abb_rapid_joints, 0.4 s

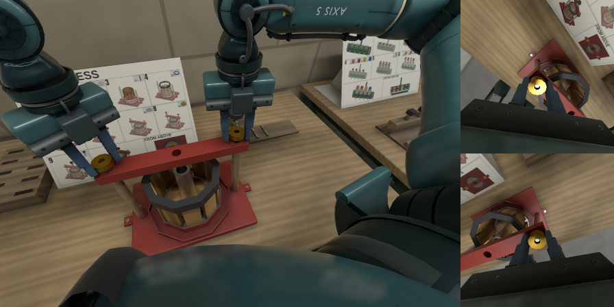R joints 115 53 -97 124 -71 92 -89, 353 -190 224, 0 0 -100, -34 -94 0, 33. L joints 115 25 -99 105 112 -86 100, 398 57 226, 0 1 -100, 39 -92 0, 33. Torso joints 356. Base. Head -28 47. Camera 99 -38 483, 60 -32 -74, -47 -88 0
T_ROB_R: MoveAbsJ [114.8,53.0,-97.2,123.9,-70.7,92.4,-89.5], vmax, fine, tool0;
T_ROB_R: g_MoveTo 32.6;
T_ROB_L: MoveAbsJ [114.7,25.4,-99.4,105.3,111.7,-86.0,100.4], vmax, fine, tool0;
T_ROB_L: g_MoveTo 32.9;
Set_torso [356.2];
Set_base [0.0,0.0,0.0];
Set_head [-28.3,47.3];

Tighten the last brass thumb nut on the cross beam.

T_ROB_R: MoveAbsJ [115.8,52.7,-98.6,124.0,-70.5,91.6,-71.5], vmax, fine, tool0;
T_ROB_R: g_MoveTo 18.8;
T_ROB_L: MoveAbsJ [112.5,25.7,-97.1,105.5,110.0,-87.7,83.2], vmax, fine, tool0;
T_ROB_L: g_MoveTo 18.7;
Set_torso [357.3];
